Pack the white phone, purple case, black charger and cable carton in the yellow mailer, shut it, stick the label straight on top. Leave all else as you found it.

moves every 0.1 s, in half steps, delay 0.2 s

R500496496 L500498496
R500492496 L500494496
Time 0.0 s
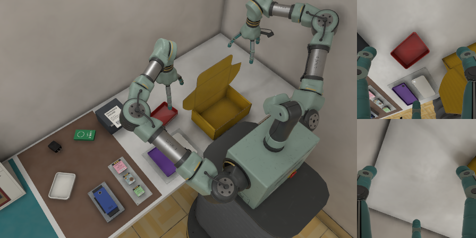C556 R577756523500600500422500437142t500418647i571541647m429541647e635688482 L482754457500600500578500563142t500582647i571459647m429459647e459704391

R500482496e493488503 L500484496e502488504
R499468498e493474503 L499468498e502474504
R499452498e493458503 L499452498e502458505
R501440497e492448501 L501440497e504448505
R500436496e491444500 L500436496e504444505
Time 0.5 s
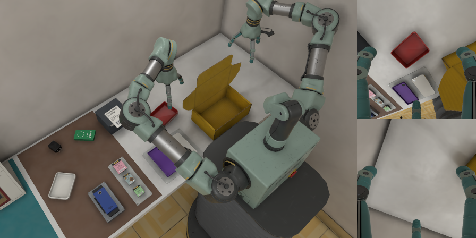C556 R577752523500600500422500437142t500418647i571541647m429541647e635684482 L482751457500600500578500563142t500582647i571459647m429459647e459700391

R500438496e492446501 L500440496e503446503
R500444496e491450504 L500446496e502450504
R499448498e491452504 L499448498e502452504
R499448498e491452504 L499448498e502452504
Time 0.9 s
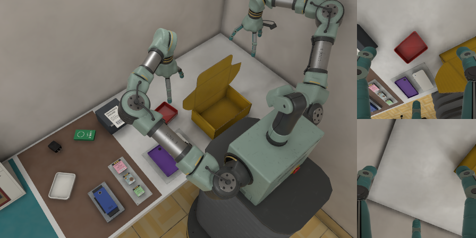C556 R578742523500600500422500437142t500418647i571541647m429541647e634674481 L482740457500600500578500563142t500582647i571459647m429459647e459690391

R499448498e493452503 L501448497e502452504
R500448496e494452505 L500450496e502452504
R500448496e494452505 L500448496e500452504
R500444496e493448503 L500444496e502450504
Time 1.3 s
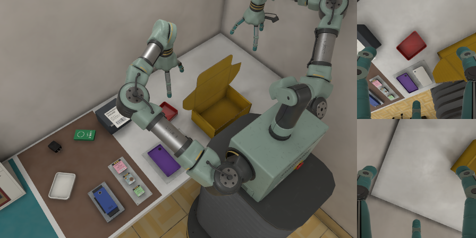C556 R577733524500600500422500437142t500418647i571541647m429541647e634665481 L482732457500600500578500563142t500582647i571459647m429459647e459681391

R500444496e493448503 L500444496e502450504
R500448496e493450503 L500450496e500452504
R500458496e494458507 L500462496e498460505
R501474497e494474507 L501476497
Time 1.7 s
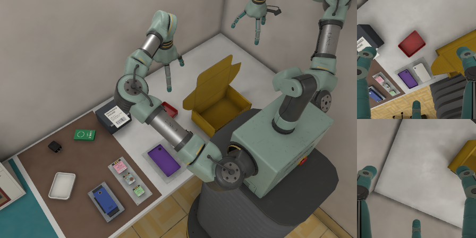C556 R577724523500600500422500437142t500418647i571541647m429541647e635656481 L482722457500600500578500563142t500582647i571459647m429459647e459672390

hold
L499496498
hold
hold
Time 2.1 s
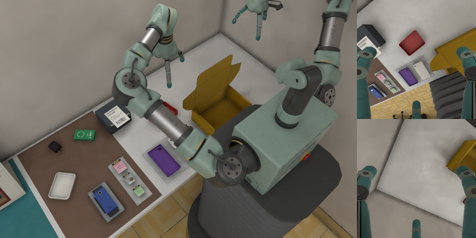C556 R578721523500600500422500437142t500418647i571541647m429541647e635653482 L483719457500600500578500563142t500582647i571459647m429459647e459669391

hold
hold
B496504496
B488512487
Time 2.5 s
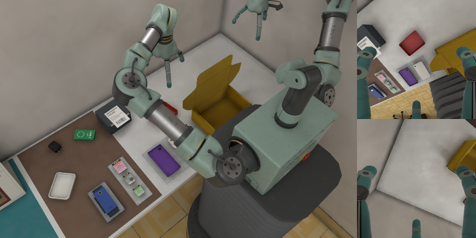C556 R578720523500600500422500437142t500418647i571541647m429541647e635653482 L482719457500600500578500563142t500582647i571459647m429459647e459668391

L500496491 B478523476
B470533466
B463541459
B459545455
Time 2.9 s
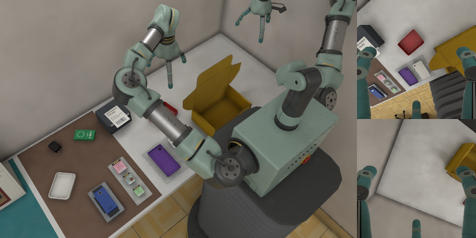C556 R584721516500600499419499441142t500418647i571541647m429541647e641652466 L486719454500600499581501559142t500582647i571459647m429459647e458668385

B459545454
B462541457
B468535464
B476526473
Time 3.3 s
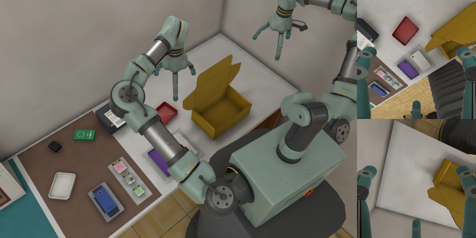C556 R598719486500600500412500452142t500418647i571541647m429541647e648652433 L493718437500600500588500548142t500582647i571459647m429459647e458668377

B486515484
hold
hold
hold
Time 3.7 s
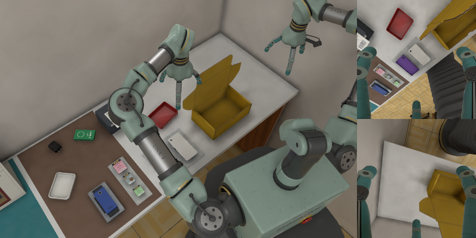C556 R604720472500600500409500458142t500418647i571541647m429541647e649653419 L496719431500600500591500542142t500582647i571459647m429459647e458669374

hold
hold
hold
hold
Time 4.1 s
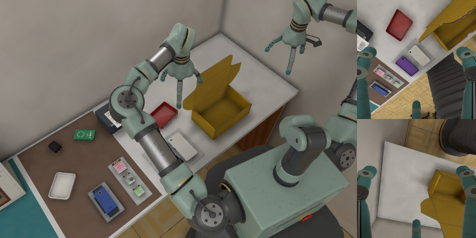C556 R605721474500600499409500458142t500418647i571541647m429541647e650652419 L497719433500600499591500542142t500582647i571459647m429459647e457668373

hold
hold
hold
hold
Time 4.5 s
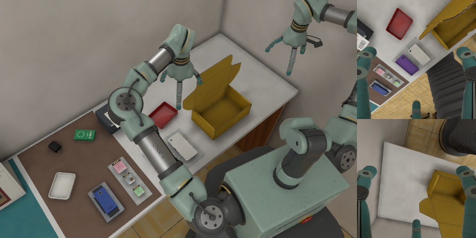C556 R605720473500600500409500458142t500418647i571541647m429541647e650653419 L496718431500600500591500542142t500582647i571459647m429459647e457668373

hold
L503538477500486500500t500497500i497502500m503502500
L507578462500472500500t500488500i490506500m510506500
L511612451500460500500t500488500i490506500m510506500
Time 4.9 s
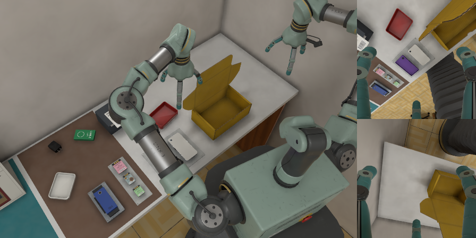C556 R605720473500600500409500458142t500418647i571541647m429541647e650652419 L496719432500600500591500542142t500582647i571459647m429459647e457669373

L513616450502458499500t500490500i490505500m509505500
L512618449502456499500t500494500i492505500m508505500
L514616448500456500500t500495500i496502500m504502500
L513616446500456500500t500495500i497502500m504502500
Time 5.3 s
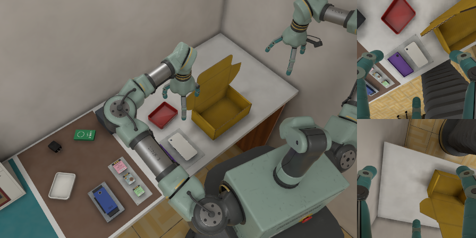C556 R605720473500600500409500458142t500418647i571541647m429541647e650653419 L498737424500600500579500562120t500568647i559466647m441466647e449683372

L514616448500458500500t500499501i491505501m509505501e480602494
Re494502505 L512618449499458498500t500502500i499501500m502501500e482602490
L512618449499458498500t500497500i494503500m506503500e488604488
L512616449502456499500t500484500i483510499m517510499
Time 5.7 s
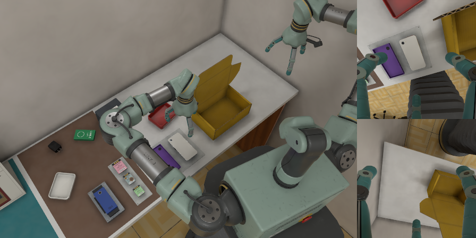C556 R605720473500600500409500458142t500418647i571541647m429541647e650652419 L501758416500600500560500580106t500564647i552470647m448470647e446700371

L513610450502460499500t500498499i503498499m497498499
L510576465502472499500
L504536480500486500500
Lt500503500
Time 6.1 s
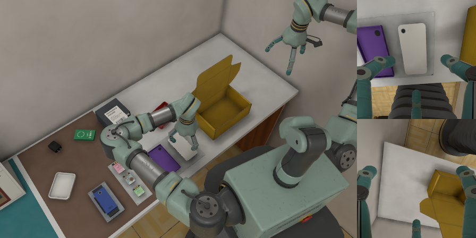C556 R605720473500600500409500458142t500418647i571541647m429541647e650652419 L503779407500600500538500592093t500557647i546473647m454473647e444716368

Lm498499500
hold
hold
hold
L498496496
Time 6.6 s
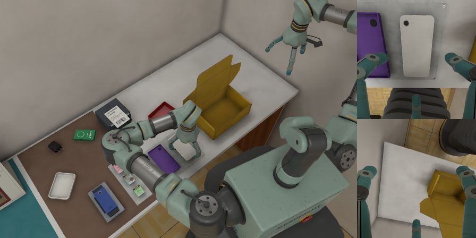C556 R605720473500600500409500458142t500418647i571541647m429541647e650652419 L503781406500600500535500594109t500562647i554469646m446468647e444717368

L498496495
hold
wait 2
R531468473504506514500t500504500i497498500m503498500 L501518497t500494500i496503500m504502500
R559442447509510529500t500512500i490494500m510494500 L501538497i495503500m504503500
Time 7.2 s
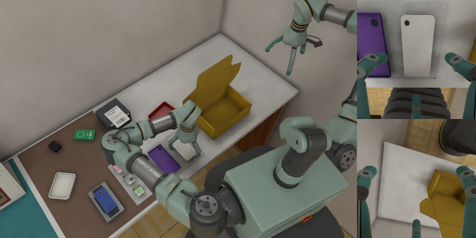C556 R605720473500600500409500458142t500418647i571541647m429541647e650652419 L503781406500600500535500594109t500562647i554469646m446468647e444716368

R574432427510510542500i490494500m510494500 L502550495i495503500m504503500
R565440420509506544500t500509499i491495499m509495499 L502548495i495503500m505503500
R542452419507500545500t500506500i491495500m509495500 L501538497i495503500
R520460418505496546500t500506500i490495500m510495500e598610445 L497530499t500499500i495503500m505502500
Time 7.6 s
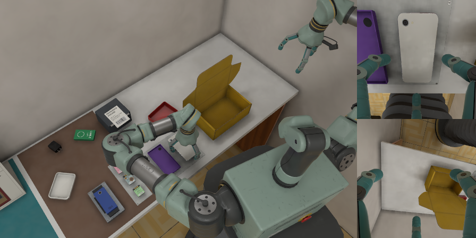C556 R615711463480598506409483462122t500431647i560534647m440534647e672659405 L503788406500600500535500594098t500557647i549472646m450472646e445721367

R498464413507490545500t500506500i490494500m510494500 L496520500t500497500i495503500m505503500
R484464406507486545500t500507500i490494500m510494500 L497512499t500496500i495503500
R474462400510480542500t500507500i496498500m504498500 L499504498i495503500m504503500
R468462396511478539500t500508500i496498500m504498500 Lt500496500i496502500m504503500
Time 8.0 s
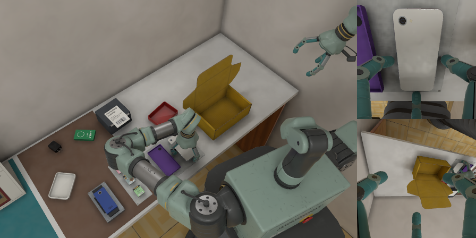C556 R616704449453588509418461457098t500439647i548528647m452528647e688680397 L503793406500600500535500594087t500554647i543475646m456475646e445724367

R466470401513476534500t500508500 Lt500496500i496502500m504502500
R466478410511474530500t500499500i495497500m505497500 Lt500495500i496502500m505502500
R467492423508474527500t500499500i499499500m501499500 Lt500495500i496502500m504502500
R471500436504474524500t500499500i499499500m501499500 Lt500495500i500500501m500499500
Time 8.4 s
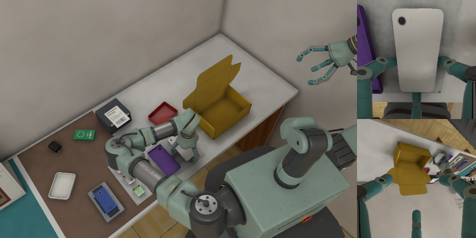C556 R610699433434575508435449444087t500447647i544525647m456525647e690702398 L503793406500600500535500594078t500549647i539478646m460477647e445724367

R473510451502476523500t500506499i494497499m506497499 Lt500498500i498501500m502501500
R474518463499476522500t500503500i501501500m499501500 Lt500495499i492505499m509505499
R475528478495476522500t500503500i502501500m498501500e482568508 Lt500491498i486509496m514509497
R474536490492476521500e481564506 Lt500489498i484509496m516509496
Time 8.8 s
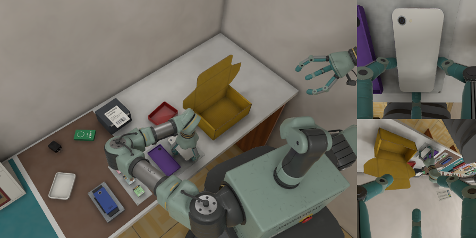C556 R605700423424564499452442434080t500449646i540523646m460524646e687716401 L503793406500600500535500594075t500547647i538478647m461477647e445724367

R475546503488478521500e481564502 Lm514508497
R475552512485480520500 Li486508497
R474554516484482518500 L498494496
R473548517487484515500 L500486496
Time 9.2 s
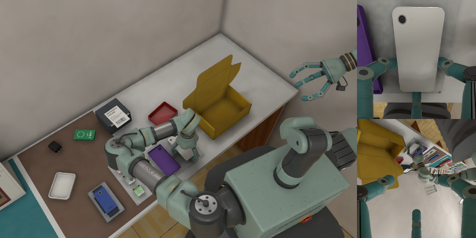C556 R600707423417554484469433433085t500449647i543525647m457525647e684728402 L503793406500600500535500594072t500546646i537479646m462479646e445724367

R469540514492484512500 L503462497
R466528513499484507500 L509436500500504500500
R463514510505484502500 L527412505500520500500
R462500508512484497500 L546400510500536500500
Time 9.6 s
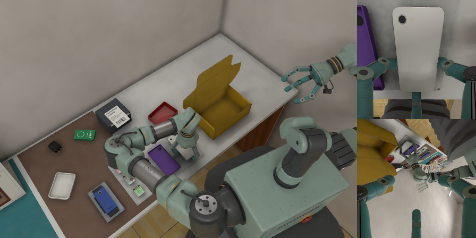C556 R595715426415546472482426435085t500449647i543525647m457525647e681733403 L504788406500600500536500593072t500547646i537479646m462479646e445721368

R463486506516486493500 L563398518500548500500
R467476504522488490500 L569406526500552500500
R473466503525492487500 L568424539500560500500
R476462504528494485500 L563446552500566500500
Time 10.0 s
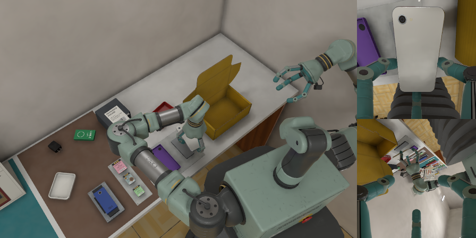C556 R589714428420551468486433427085t500449647i543525647m457525647e678727410 L513772409500600500557500582072t500547646i537479646m462479646e451709376

R480462509529494482500 L558470566502574499500
R479468516531494481500 L555486578502580499500
R479476527535492480500 L553500588502584499500
R478484539538490478500 L552508595502584499500
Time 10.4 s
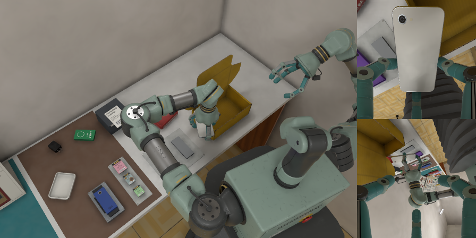C556 R585709430427564475483448416085t500449647i543525647m457525647e672719419 L524765420500600500586500551072t500547646i537479646m462479646e463700385

R480494549541486475500 L552514599502584499500
R482502557541484470500 L552514599502586499500
R487514563538480467500 L552514599502586499500
R491524568537476466500 L549514594502582499500
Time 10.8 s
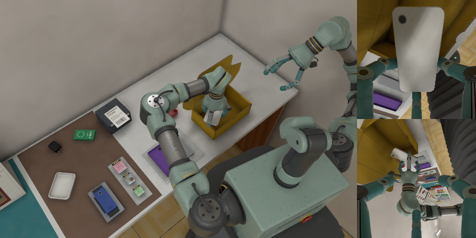C556 R582708439439578486484471405085t500449647i543525647m457525647e664710427 L533768438500600499600500502072t500547646i537479646m462479646e479698393

R498534569534474463500 L533508564504556500500
R505540568530472460500 L516502530504530500500
R510542561527472457500
R512540556526470455500 L497496497502502499500
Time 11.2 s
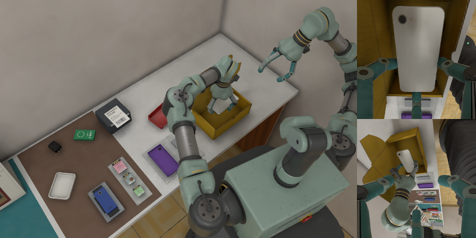C556 R582714452459591496496493400085t500449647i543525647m457525647e658702432 L540770451500600500594500465072t500547646i537479646m462479646e494699398

R518534549525468453500
R523530545522468452500 Li486509497m514506498
R525524539521468449500
R525518535520468447500e462436508
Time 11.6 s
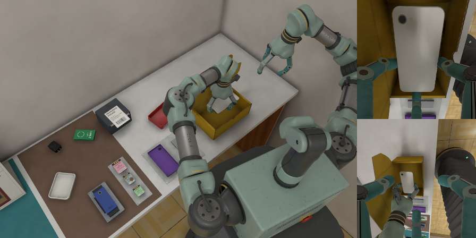C556 R586722462486599504515506401085t500449647i543525647m457525647e652693434 L540770451500600500593500464072t500547646i537479646m462479646e494699398

R525510526521468444500e460420503
R524502518520470447500e462422500
R517498508513480461500e471442498
R510496502506490480500
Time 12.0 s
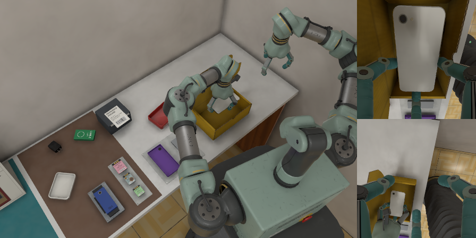C556 R591725468516597516536509407085t500449647i543525647m457525647e647681435 L540770451500600500593500464072t500547646i537479646m463478647e494699398

R504498498
hold
Lm513508497
hold
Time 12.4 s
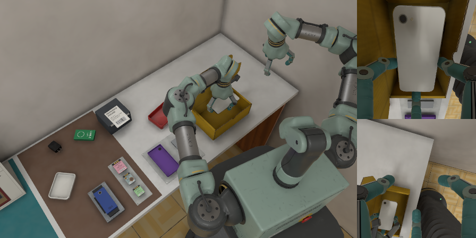C556 R593725469524595519541508409085t500449647i543525647m457525647e645677434 L540770451500600500593500464072t500547646i537479646m463478647e494699398

hold
R497496493
R496494491
hold
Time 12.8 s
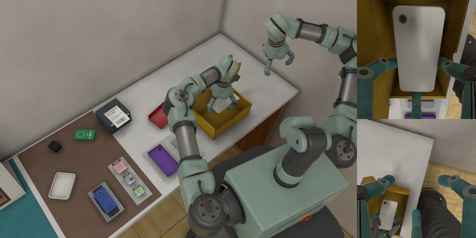C556 R593725469524595519541508409085t500449647i543525647m457525647e645677434 L540770451500600500593500464072t500547646i537479646m463479646e494699398

L500496496
hold
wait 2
L498534496
L498574496
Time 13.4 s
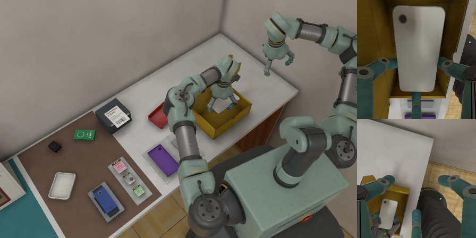C556 R592724468523595519541508409085t500449647i543525647m457525647e645677434 L540770451500600500593500464072t500547646i537479646m463479646e494699398

L498606496e516586501
L498606496
L498584496
L500556496
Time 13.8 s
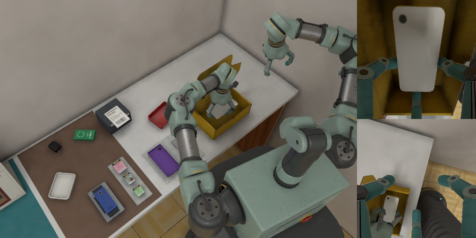C556 R592724468523595519541508409085t500449647i543525647m457525647e645677434 L540785451500600500593500464072t500547646i537479646m463479646e495710398

R498496495 L500526496
hold
hold
hold
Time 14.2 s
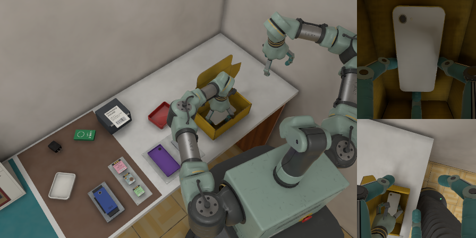C556 R592724468523595519541508409085t500449647i543525647m457525647e645677434 L540793451500600500593500464072t500547646i537479646m463479646e497715397

hold
L498498496t500494500i493504499m506504499
L498500496t500501500i499500500m500500501
Lt500501500i501499500m499499500
Lt500502500i502499500m498498500
L498496496t500503500i504499500m496497500
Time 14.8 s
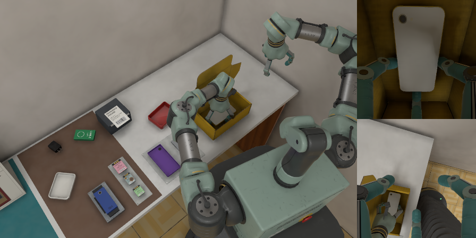C556 R592724468523595519541508409085t500449647i543525647m457525647e644677434 L540793451500600500593500464074t500548647i538478647m462479647e497716397

L498486496t500508500i509496500m491494500
L498454496t500515500i515491500m482490499
L500416496t500514500i515491500m484491500
L500390496t500508500m490495500
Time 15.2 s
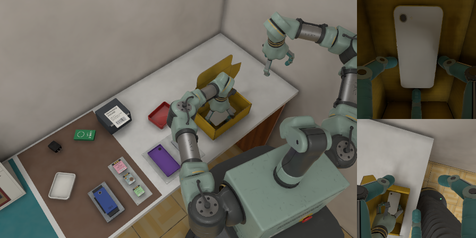C556 R592724468523595519541508409085t500449647i543525647m457525647e644677434 L540793451500600500593500464088t500554647i544475647m456474647e496714397

L499384492500498500500
L486402474500486500500
L471426450500472500500
L452458419499454498500
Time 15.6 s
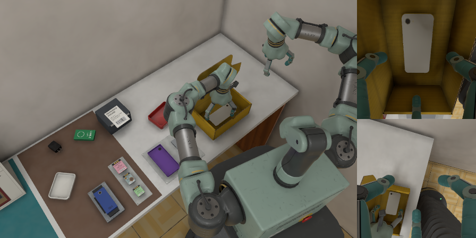C556 R592724468523595519541508409085t500449647i543525647m457525647e644677434 L540775450500600501594500465114t500565647i556468647m443468647e492701397

L440480398497442499500
L434494385497434499500e391514458
L432498384498432501500e394520451
L431504386500432500500e396524444
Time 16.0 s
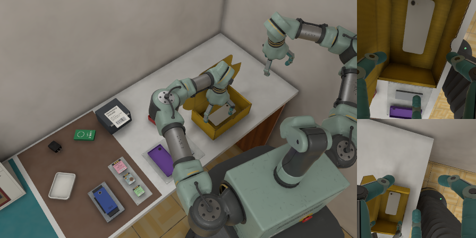C556 R592724468523595519541508409085t500449647i543525647m457525647e644677435 L532768437500600501600500492114t500565647i557468647m443468647e475698392

R501498497 L426508391500432500500
L421514398497432499500
L413518406497432499500
L406524415497430499500
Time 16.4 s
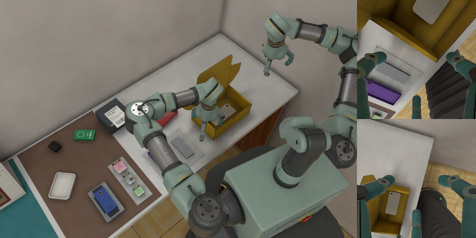C556 R592724468523595519541508409085t500449647i543525647m457525647e645677434 L519769418500600501595499532114t500565647i557468647m443468647e456702381

L402530419498430501500
L397534424498430501500
L396538426500432500500
L394538427500432500500
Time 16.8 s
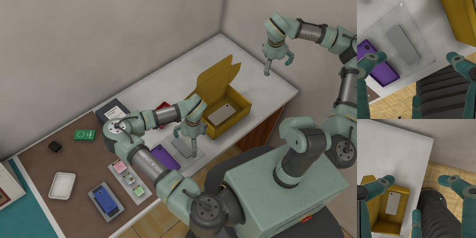C556 R592724468523595519541508409085t500449647i543525647m457525647e645677434 L503774403500600501573499568114t500565647i557468647m443468647e441708366

L401536433500436500500
L431524450498456501500
L466512474498478501500
hold
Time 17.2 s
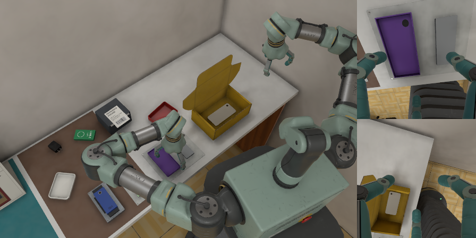C556 R592724468523595519541508409085t500449647i543525647m457525647e645677434 L485780391501600501540499591114t500565647i557468647m443468647e429713346

hold
hold
hold
hold
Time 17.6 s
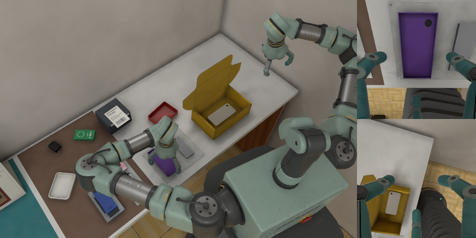C556 R592724468524595519541508409085t500449647i543525647m457525647e645677434 L483782389500600500535500594114t500565647i557468647m443468647e429714345

L501498497
L502498499
L503498501
hold
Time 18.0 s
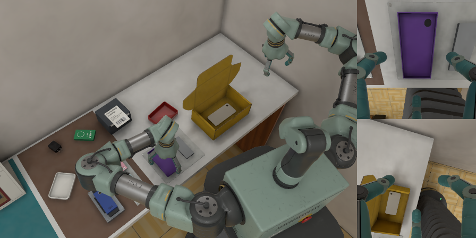C556 R592724468524595519541508409085t500449647i543525647m457525647e645677434 L483781389500600500536500593114t500565647i557468647m443468647e429714345

hold
hold
L500518496t500493500i497502500m503501500
L500538496t500492500i496502500m504502500
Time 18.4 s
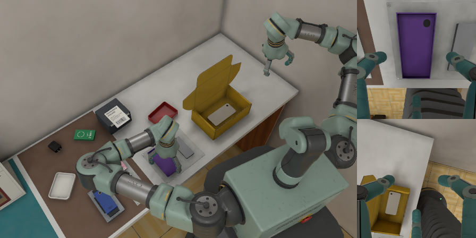C556 R592724468524595519541508409085t500449647i543525647m457525647e645677434 L483782390500600500536500593114t500565647i557468647m443468647e429714346

L499552494t500494500i496502500
L498548496t500499500i496502500m504502500
L499538498i496502500m504502500
L499528498i496502500m504502500
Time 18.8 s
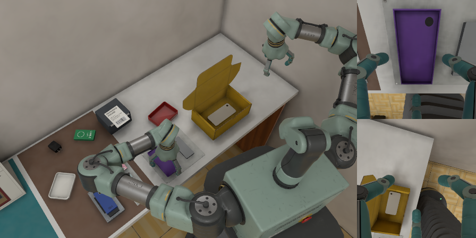C556 R592724468524595519541508409085t500449647i543525647m457525647e645677434 L483789389500600500536500593104t500558647i552470647m447470647e430718345

L501516497t500498500i496502500m504502500
L501510497t500497500i496502500m504502500
Lt500497500i496502500m504502500
Lt500497500i496502500m504502500
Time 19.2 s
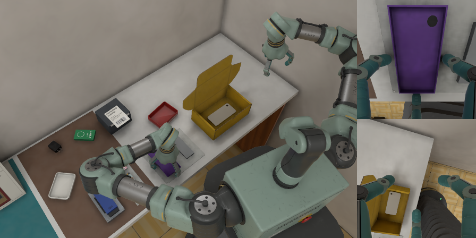C556 R592724468524595519541508409085t500449647i543525647m457525647e645677434 L483793389500600500536500593096t500557647i548472647m452472647e430721345

Lt500497500i496503500m504503500
Lt500497500i496503500m504503500
Lt500497500i496503500m504503500
Lt500497500i495502500m504502500
Lt500496500i495502500m504502500
